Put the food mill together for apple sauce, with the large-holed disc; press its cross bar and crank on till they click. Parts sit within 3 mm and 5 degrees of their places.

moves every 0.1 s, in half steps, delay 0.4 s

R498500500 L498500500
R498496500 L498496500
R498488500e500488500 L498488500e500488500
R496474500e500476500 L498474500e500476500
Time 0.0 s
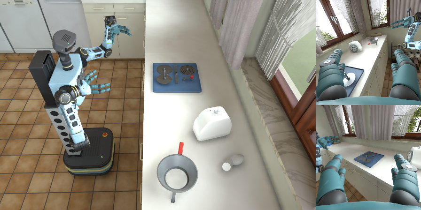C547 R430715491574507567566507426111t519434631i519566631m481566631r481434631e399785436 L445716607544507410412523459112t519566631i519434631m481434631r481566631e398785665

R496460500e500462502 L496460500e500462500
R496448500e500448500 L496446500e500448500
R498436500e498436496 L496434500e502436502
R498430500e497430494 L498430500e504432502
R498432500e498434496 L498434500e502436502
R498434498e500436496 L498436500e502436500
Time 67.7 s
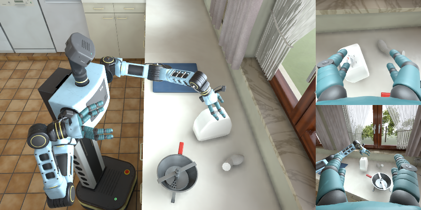C547 R460667382592507538538507408111t519434631i519566631m481566631r481434631e412736341 L590727453561579490493493401094t519555631i519445631m481445631r481554631e505714508

L500504647498450500500e495496568
L496506646498452500500
L490510647498452500500
L486514646498452500500
L480522645498452500500e482498570
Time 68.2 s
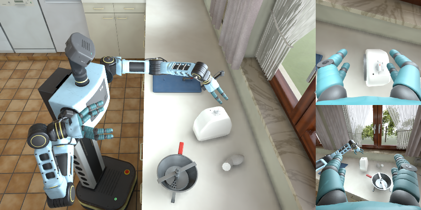C547 R460667382592507538538507408111t519434631i519566631m481566631r481434631e412737341 L594728482561579509525491404094t519555631i519445631m481445631r481554631e506715523

L477528642498452500500
L471538639498452500500
L467544636498452500500
L464550632498454500500
L462554631498454500500
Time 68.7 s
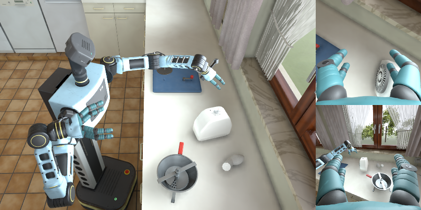C547 R460667382592507538538507408111t519434631i519566631m481566631r481434631e412737341 L592730511556579526555489417094t519555631i519445631m481445631r481554631e503715538

L461560627498456498500
L460566625500456498500
L458568622500456498500
L456572620500456500500
L455572618498458498500
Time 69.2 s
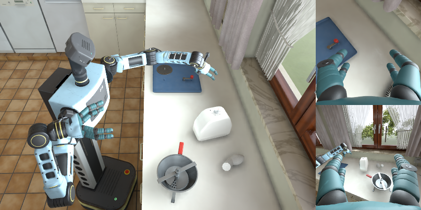C547 R460667383592507539538507408111t519434631i519566631m481566631r481434631e412737341 L586739539545579541578487439094t519555631i519445631m481445631r481554631e497718551

L455574618498458498500
L453572617498458498500
L453572617498456498500
L454572613500458498500
L457572604500462498500
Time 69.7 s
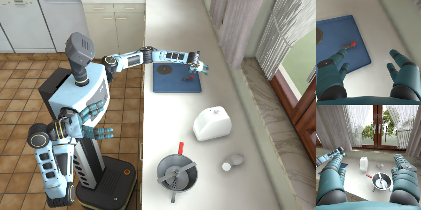C547 R460667383592507538538507408111t519434631i519566631m481566631r481434631e412737341 L578753563532579553593485465094t519555631i519445631m481445631r481554631e490721561

L467572577500472498500
L479568547
L488550522500492500500
hold
hold
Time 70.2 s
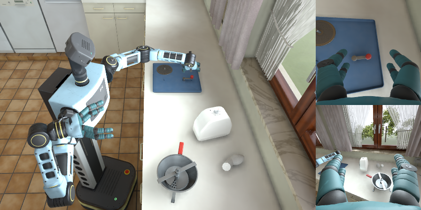C547 R460667383592507538538507408111t519434631i519566631m481566631r481434631e412737341 L569768586517579559598484493094t519555631i519445631m481445631r481554631e484724566

hold
hold
hold
hold
L498498498
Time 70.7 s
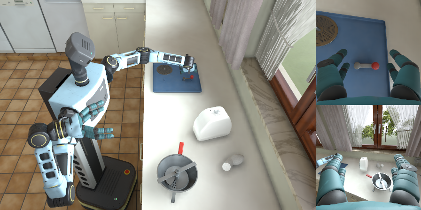C547 R460667383592507538538507408111t519434631i519566631m481566631r481434631e412737341 L567777592513579560599484501094t519555631i519445631m481445631r481554631e483726566

L499498496
hold
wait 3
L496518499
L496536499
L496550499
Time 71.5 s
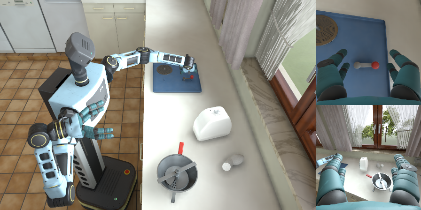C547 R460667383592507538538507408111t519434631i519566631m481566631r481434631e412737341 L567777592513579560599484501094t519555631i519445631m481445631r481554631e484726566

L498552500
L498544500
L498534500
L496522499
hold
hold
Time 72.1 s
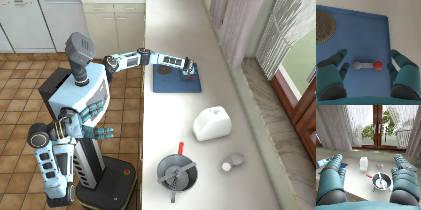C547 R460667383592507538538507408111t519434631i519566631m481566631r481434631e412737341 L567784592513579560599484501094t519555631i519445631m481445631r481554631e484728565

hold
L498498500
hold
Lt500494500i500505500m500505500r500495500
Lt500488500i500511500m500511500r500489500
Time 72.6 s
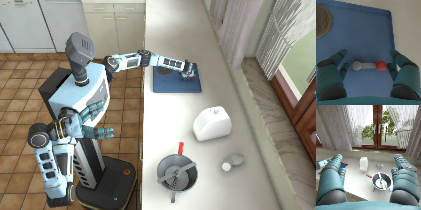C547 R460667383592507538538507408111t519434631i519566631m481566631r481434631e412737341 L566789592513579560599484501094t519555631i519445631m481445631r481554631e484730564

Lt500489500i500511500m500511500r500489500
Lt500496500i500506500m500506500r500494500
Lt500488500i500520499m500521499r500478499
Lt500477497i500535494m500538494r500462494
Lt500476496i500536492m500542492r500458492
Lt500509501i500487501m500505500r500496500
Lt500518502i500475503m500505500r500496500
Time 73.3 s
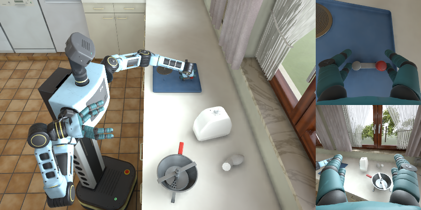C547 R460667383592507538538507408111t519434631i519566631m481566631r481434631e412737341 L566789592513579560599484501072t519544631i519456631m481452631r481547631e484730564

Li500474503m500506500r500495500
Lm500508500r500493500
Lt500502500m500509500r500492500
Lm500510500r500491500
Lm500510500r500490500
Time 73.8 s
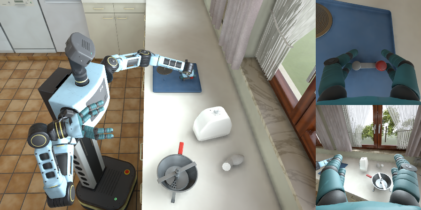C547 R460667383592507538538507408111t519434631i519566631m481566631r481434631e412737341 L567789592513579560599484501058t519539631i519465631m481453631r481547631e484730564

Lm500511500r500489500
Lm500512500r500488500
Lm500513500r500487500
Lm500514500
Lr500486499
L498494500m500515499r500485499
L498472500m500516499r500484499
L499448496500502498500m500517499
L507428477500508498500m500518499r500483499
L515424452500518500500r500482499
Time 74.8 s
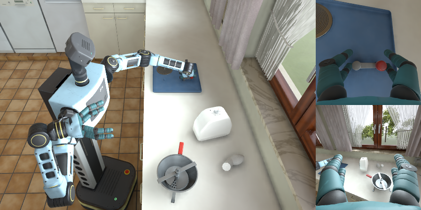C547 R460667383592507538538507408111t519434631i519566631m481566631r481434631e412737341 L566789592513579560599484501068t519542631i519458631m481453631r481547631e484730564

L528430420500530500500m500519499
L535438395500540500500m500520499r500481499
L537438381500546500500m500521499r500480499
L532434376500548500500
L526426377500546500500m500522499r500479499
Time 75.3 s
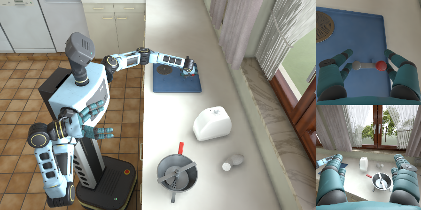C547 R460667383592507538538507408111t519434631i519566631m481566631r481434631e412737341 L568778588516579559598483495068t519542631i519458631m481453631r481546630e484727566

L520420378500546500500m500523499r500478499
L515416381500544500500r500477499
L511414382500544500500m500524499
L507412381500544498500m500525499r500476499
L502412382500544498500r500475499
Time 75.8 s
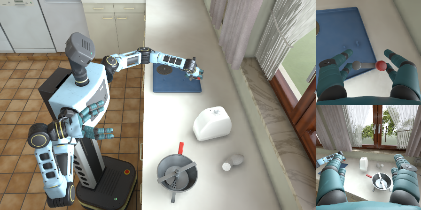C547 R460667383592507538538507408111t519434631i519566631m481566631r481434631e412737341 L576765564534579552592483466068t519542631i519458631m481454631r481546630e486725565

L497412379500544500500m500526498
L493414380500544500500r500474498
L489418378500546500500m500527497r500473498
L487422377500546500500m500528497
L484428375500548500500m500529497r500472498
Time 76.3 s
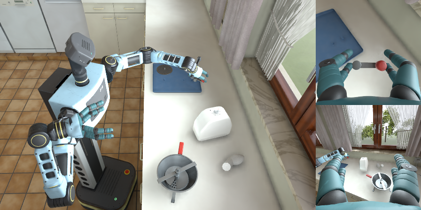C547 R460667383592507538538507408111t519434631i519566631m481566631r481434631e412737341 L578748540548578540578483439068t519542631i519458631m481454631r481546631e490722561

L480438372498548500500r500472497
L474450369498550500500m500530496r500471497
L471462368498550498500r500470497
L467470367500550498500m500531496
L464480369500550500500m500532495r500469496
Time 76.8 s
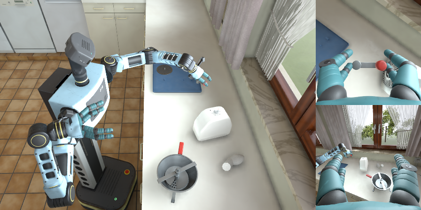C547 R460667383592507538538507408111t519434631i519566631m481566631r481434631e412737341 L577733515558578523555484418068t519542631i519458631m481454631r481546631e495719554

L462486370500552500500
L460490370498552500500m500533495r500468496
L456494371498552500500r500467495
L456496371498550500500m500534494
L454498371498550500500r500466495
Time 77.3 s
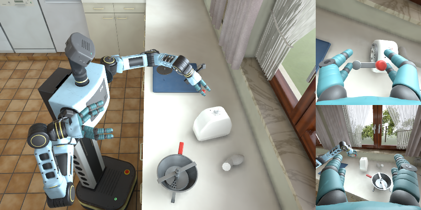C547 R460667382592507538538507408111t519434631i519566631m481566631r481434631e412736341 L572726488563578503524484404068t519542631i519458631m481454631r481546631e500717546

L452500370498550500500m500535494
L449500372498552500500r500465494
L447500372498552500500m500536494
L445504371498552500500m500536493r500464494
L445508371498550500500m500537493
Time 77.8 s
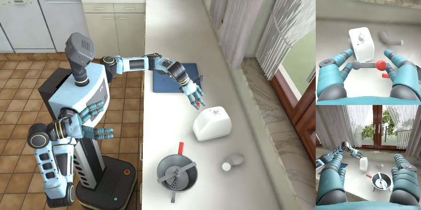C547 R460667382592507538538507408111t519434631i519566631m481566631r481434631e412736341 L563725461560578481490484402068t519542631i519458631m481454631r481546631e503717536

L444512371498550500500r500463493
L442516371498550500500m500538493r500462493
L442522371498550500500m500538492r500462492
L442528371498550500500r500461492e491512419
L441534372498548500500m500539492e486516414
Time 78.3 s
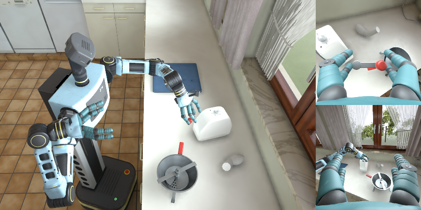C547 R460667382592507538538507408111t519434631i519566631m481566631r481434631e412736341 L553726435550578461457483411068t519542631i519458631m481454631r481546631e506717523

L443542375498546500500
L442548377496546499500m500540492r500461492
L442552379496544499500r500460492
L445558385496542499500
L447562394498538500500m500541492
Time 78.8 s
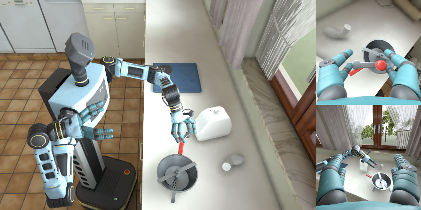C547 R460667382592507538538507408111t519434631i519566631m481566631r481434631e412736341 L542731408534578447430483431068t519542631i519458631m481454631r481546631e505718507

L460568421498528498500
L473568450498518498500m500541491r500459491
L486550479
L495528495m500542491
Lr500458491
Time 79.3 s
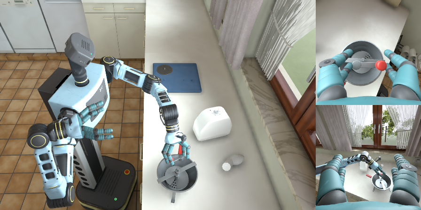C547 R460667382592507538538507408111t519434631i519566631m481566631r481434631e412736341 L531742384517577439413483454068t519542631i519458631m481454631r481546631e500720490

hold
Lm500543491
hold
Lr500457491
Lm500544491
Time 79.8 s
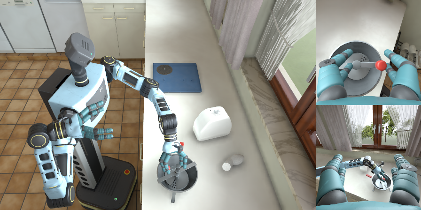C547 R460667382592507538538507408111t519434631i519566631m481566631r481434631e412736341 L529750379514577438410483459068t519542631i519458631m481454631r481546631e497723485

hold
Lr500456490
L499500506m500544490
hold
L499498506
L499498506
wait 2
L497498504
